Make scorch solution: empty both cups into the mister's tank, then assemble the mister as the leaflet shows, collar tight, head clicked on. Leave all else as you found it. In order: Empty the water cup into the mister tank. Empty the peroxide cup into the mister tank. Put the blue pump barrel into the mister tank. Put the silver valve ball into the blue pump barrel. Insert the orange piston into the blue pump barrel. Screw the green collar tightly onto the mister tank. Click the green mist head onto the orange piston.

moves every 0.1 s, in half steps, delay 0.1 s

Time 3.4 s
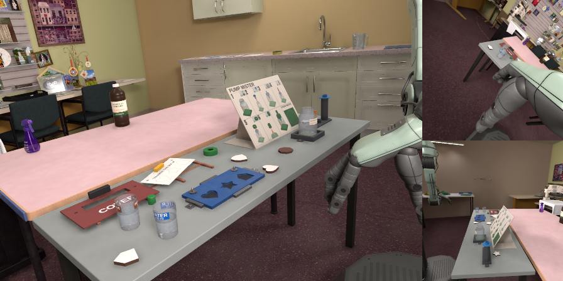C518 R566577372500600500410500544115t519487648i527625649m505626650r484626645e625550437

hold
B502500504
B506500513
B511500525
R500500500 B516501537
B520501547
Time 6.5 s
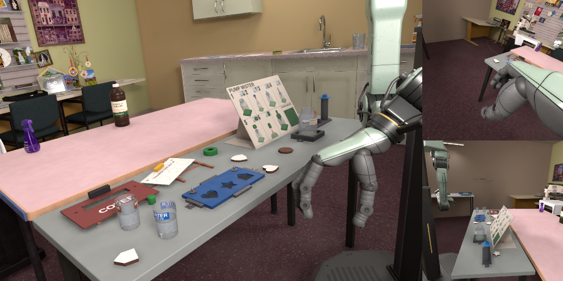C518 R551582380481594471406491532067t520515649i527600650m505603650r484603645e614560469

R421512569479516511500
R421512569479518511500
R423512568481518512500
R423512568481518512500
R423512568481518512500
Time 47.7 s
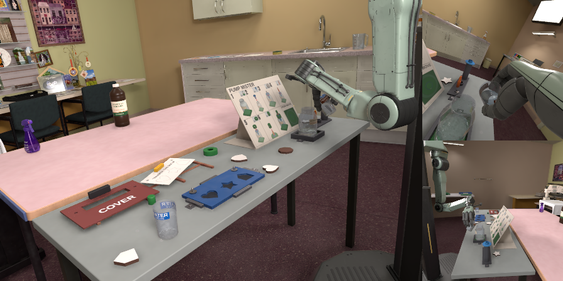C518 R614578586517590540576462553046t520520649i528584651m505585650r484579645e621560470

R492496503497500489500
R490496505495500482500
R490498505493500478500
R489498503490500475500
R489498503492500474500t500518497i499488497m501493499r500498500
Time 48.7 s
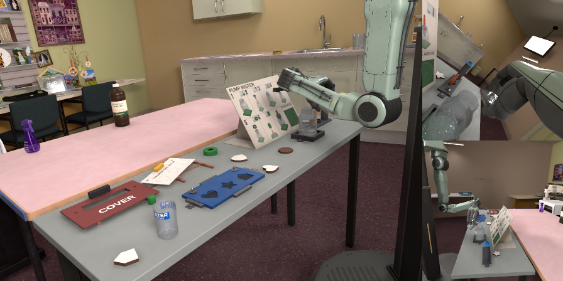C518 R611577588548582530559444558045t520519649i527584650m505584650r484577645e616561480

R496498502495500485500
R494496500495500485500
R493496502495500485500
R496498502495500485500
R496498502495500485500
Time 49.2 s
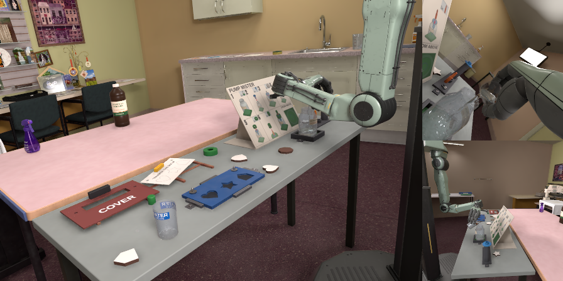C518 R610576588561575526550439562045t520519649i527583650m505584650r484577645e614561483

R496498502495500488500
R496498502495500488500
R496498502496500486500
R494498500495500488500
R496498502497500489500
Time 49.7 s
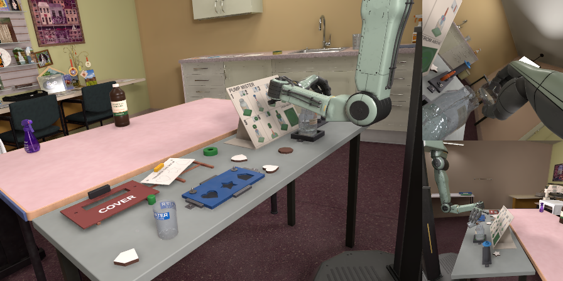C518 R609575588570567522541436564045t520519649i527583650m505584650r484577645e612561485

R496498502497500489500
R496498502497500489500
R496498502495500488500
R496498502495500488500
R494498500497500489500
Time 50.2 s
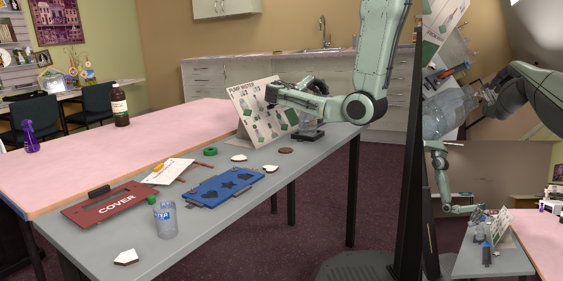C518 R608574589578560520534434567045t520519649i527584650m505584650r484577645e610561487

R494498500497500489500
R496498502497500489500
R496498502497500489500
R496498502495500488500
R493500502495500488500
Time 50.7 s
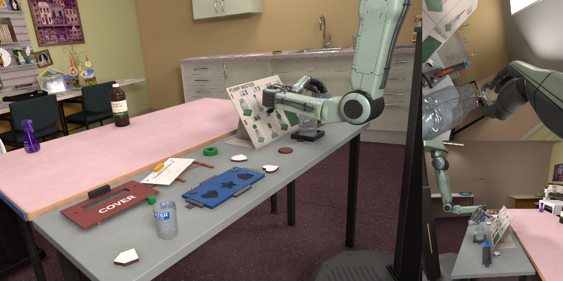C518 R608573589583552518527433569045t520519649i527584650m505584650r484577645e609560489

R493498502495500488500
R496498502495500485500
R494498503495500485500
R493500502495500485500
R493498502495498485500
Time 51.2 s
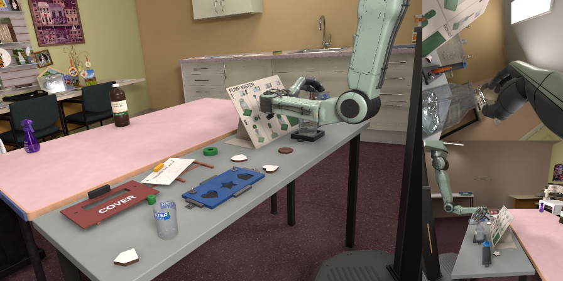C518 R606572589590540515517433573045t520519649i527584650m505584650r484577645e607560491

R493498502495498485500
R493500502495500485500
R493500502495500488500
R496500502495500490500
R496500502497500492500
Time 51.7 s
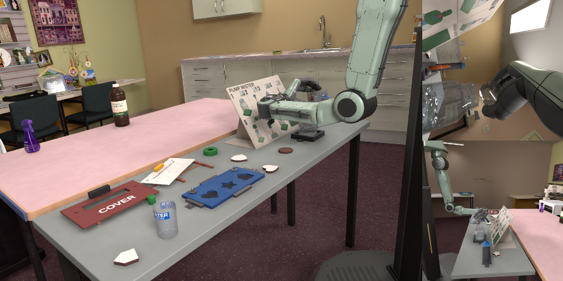C518 R604572590595528514507435576045t520519649i527584650m505584650r484577645e605560492

R497500500498500493500
R497500500498500493500
hold
R499498501498500496500
R499498501
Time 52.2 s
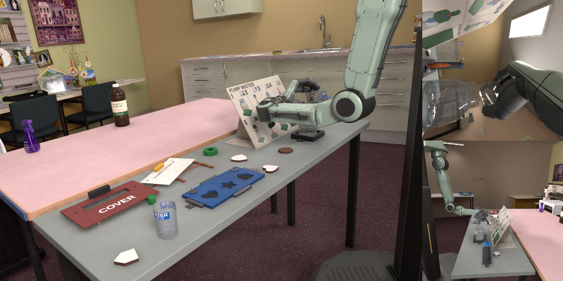C518 R604571590597521514503437577045t520519649i527584650m505584650r484577645e605560493

hold
hold
hold
hold
hold
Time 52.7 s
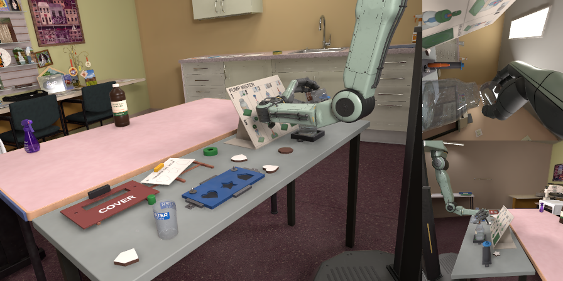C518 R603571590597520514502437578045t520519649i527584650m505584650r484577645e604559493

hold
hold
hold
hold
hold
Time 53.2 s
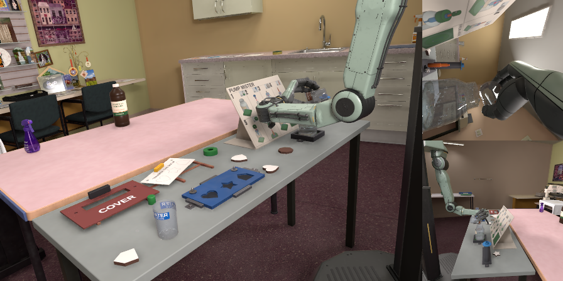C518 R603571590597520514502437578045t520519649i527584650m505584650r484577645e604559493

hold
hold
hold
hold
hold
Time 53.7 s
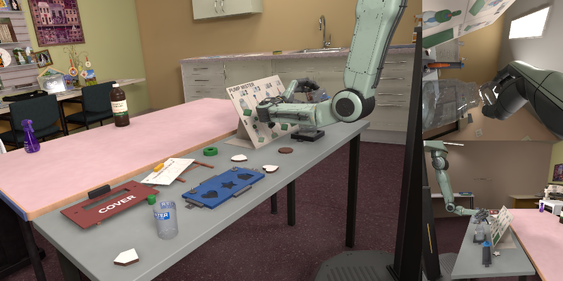C518 R603571590597520514502437578045t520519649i527584650m505584650r484577645e604559493

hold
hold
R501500499503500506500
R506500497505500512500
R511500497507500522500
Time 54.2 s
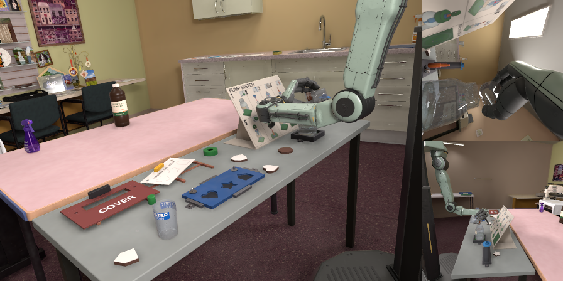C518 R603571590597522514503436577045t520519649i527584650m505584650r484577645e605560493

R514500496509500529500
R514500494512500532500
R514498494512500532500
R505494491509500532500
R492492485506498532500
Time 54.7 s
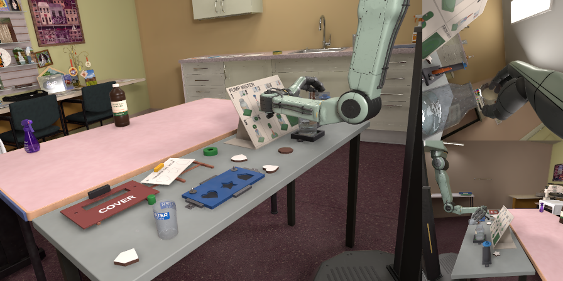C518 R607572589588545517521433571045t520519649i527584650m505584650r484577645e608560489

R469490475504494528500
R447490466500490524500
R427492458495488520500
R414494452491486519500
R407496448491484519500
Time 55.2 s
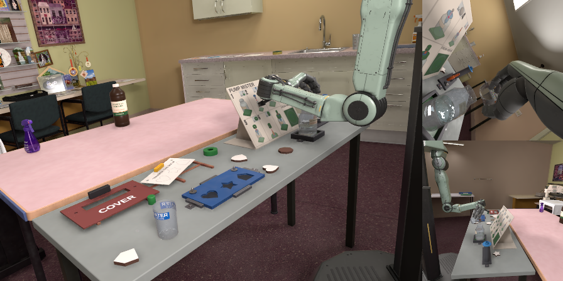C518 R598571583573565523533438571045t520519649i527584650m505584650r484577645e610561486

R407498445491484519500
R408500444490486518500
R411500444490486518500
R409500442491484519500
R409502442490484520500
